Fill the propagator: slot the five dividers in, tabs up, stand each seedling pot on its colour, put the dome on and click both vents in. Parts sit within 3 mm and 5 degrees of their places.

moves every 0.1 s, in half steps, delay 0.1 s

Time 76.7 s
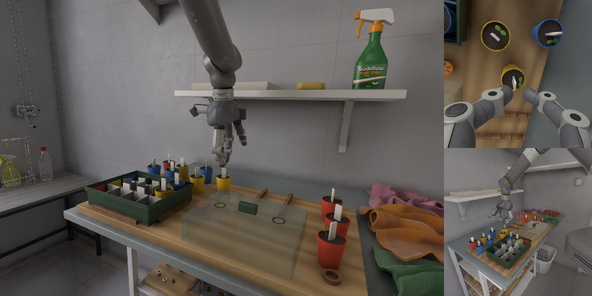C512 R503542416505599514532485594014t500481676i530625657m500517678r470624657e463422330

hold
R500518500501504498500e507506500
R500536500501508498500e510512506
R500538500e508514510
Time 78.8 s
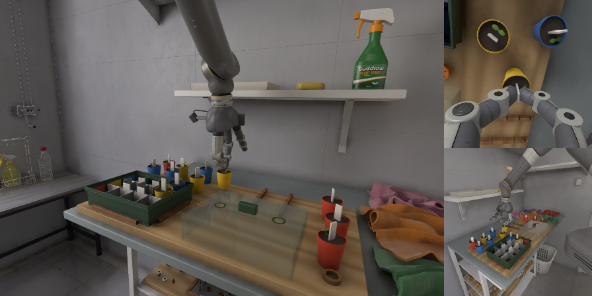C512 R503543415506599515535484592000t500488675i530619662m500509677r470618663e462422329

R494420499i500492506r500492506
R479424496i500492505r500492505
R444442491499504502500i500492505r500492505
R411466487i500492505r500493504
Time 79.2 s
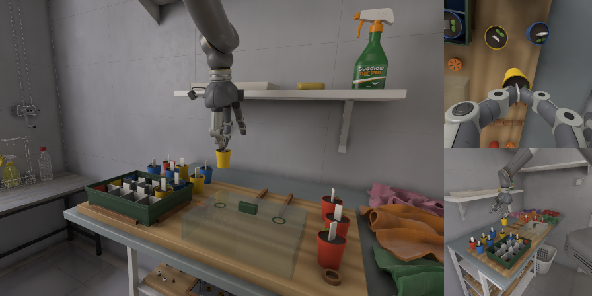C512 R500526415506599515535484592000t500489675i530608669m500509677r470608670e455414323

R393484482497504501500i500492505r500492504
R385496480497504501500
R384500482497504501500r500494503
R382500481497506501500i500499500r500494503
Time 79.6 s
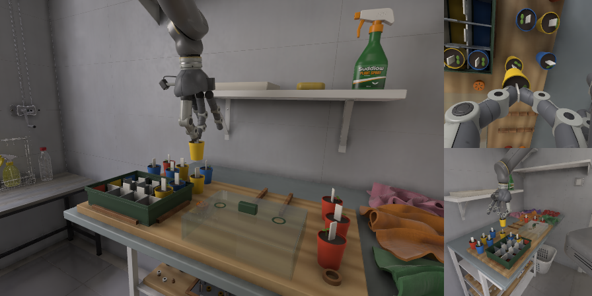C512 R476523410506599514539485591000t500489675i530600675m500509677r470600674e442406319

R382500481496506502500
R384500482498504503500i500499500
R384500482499504502500i500497501
R387504481497504501500
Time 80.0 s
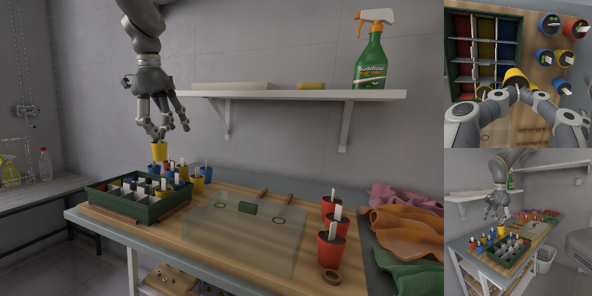C512 R450524406506599512543486589000t500489675i530599675m500509677r470595676e431401314

R404522484497504501500i500496501
R426544489
R459550493
R485542498499500502500
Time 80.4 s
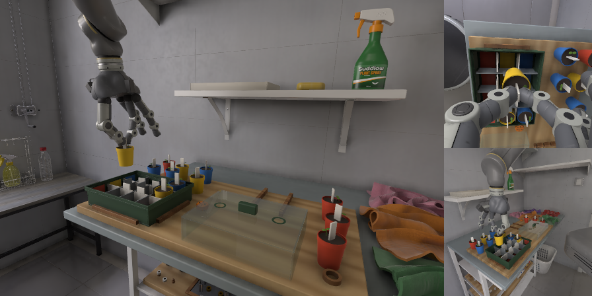C512 R430530402507599511545487589000t500489675i530594676m500509677r470595676e427402317

R497524498
R501508498
hold
hold
